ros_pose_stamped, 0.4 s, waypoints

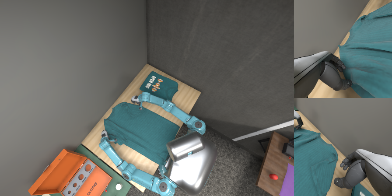R 649 -165 190, -9 0 -100, 100 4 -9, 37, tips 15 21 124, 21 73 125, 5 73 125. L 737 201 21, 0 0 -100, -90 43 0, 37, tips 15 -21 124, 21 -73 125, 4 -73 125. Base. Camera 279 187 1385, 25 -34 -91, -83 -56 -2
right_pose: {position: {x: 0.6495, y: -0.1654, z: 0.1903}, orientation: {x: -0.692, y: -0.720, z: 0.031, w: 0.031}}
right_gripper: {position: 0.0371}
right_thumb: {thumb_x: 0.0148, thumb_y: 0.0206, thumb_z: 0.1242}
right_index: {index_x: 0.0207, index_y: 0.0727, index_z: 0.1249}
right_middle: {middle_x: 0.0045, middle_y: 0.0726, middle_z: 0.1250}
left_pose: {position: {x: 0.7370, y: 0.2008, z: 0.0212}, orientation: {x: 0.534, y: -0.846, z: 0.001, w: 0.001}}
left_gripper: {position: 0.0371}
left_thumb: {thumb_x: 0.0154, thumb_y: -0.0207, thumb_z: 0.1243}
left_index: {index_x: 0.0208, index_y: -0.0725, index_z: 0.1252}
left_middle: {middle_x: 0.0042, middle_y: -0.0731, middle_z: 0.1253}
base: {forward: 0.0000, left: 0.0000, turn_left: 0.000}

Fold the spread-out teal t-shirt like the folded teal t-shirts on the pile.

right_pose: {position: {x: 0.6496, y: -0.1653, z: 0.1902}, orientation: {x: -0.692, y: -0.720, z: 0.031, w: 0.031}}
right_gripper: {position: 0.0374}
right_index: {index_x: 0.0207, index_y: 0.0726, index_z: 0.1249}
left_pose: {position: {x: 0.7390, y: 0.2004, z: 0.0151}, orientation: {x: 0.534, y: -0.845, z: 0.001, w: 0.001}}
left_gripper: {position: 0.0300}
left_thumb: {thumb_x: 0.0154, thumb_y: -0.0257, thumb_z: 0.1243}
left_index: {index_x: 0.0208, index_y: -0.0678, index_z: 0.1251}
left_middle: {middle_x: 0.0042, middle_y: -0.0679, middle_z: 0.1253}
